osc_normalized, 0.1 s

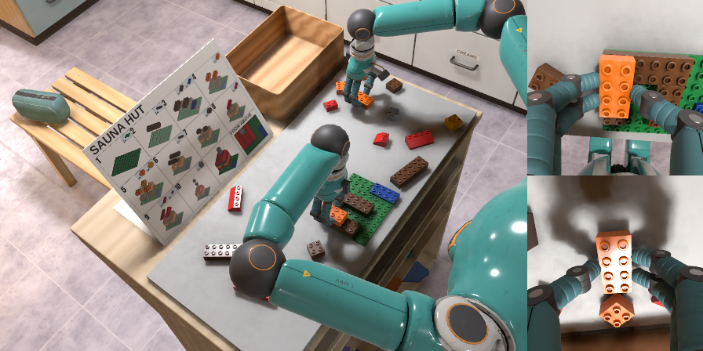R 595 -297 896, 0 -1 -100, 9 100 -1, 28, tips 0 -22 146, 12 22 147, -12 23 146. L 440 62 924, 0 2 -100, 4 -100 -2, 25, tips 0 22 145, 12 -21 146, -12 -21 146. Base. Camera 46 583 1951, 45 -40 -80, -77 -63 -13

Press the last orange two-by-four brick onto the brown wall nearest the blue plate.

[0.000, 0.000, 0.000, 0.000, 0.000, 0.000, 0.83, 0.000, 0.035, -0.027, 0.000, -0.027, -0.015, 0.000, -0.033, -0.020, 0.000, 0.000, -0.019, 0.013, -0.004, 0.000, 0.83, 0.000, 0.000, 0.000, 0.000, 0.000, 0.000, 0.000, 0.000, 0.000, 0.000, 0.000, 0.000]
